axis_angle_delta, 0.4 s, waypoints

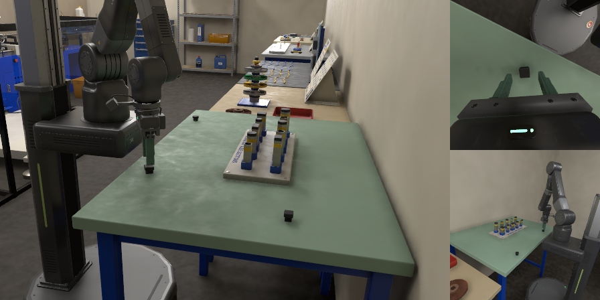R 287 -229 47, 0 0 -100, -48 88 0, 56. Base. Camera 664 -1194 431, -16 93 -33, 98 18 3

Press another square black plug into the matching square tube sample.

position: 0.1 -0.1 -2.2; rotation: -0.12 0.42 -0.90 0.1
base: 0.0 0.0 0.0
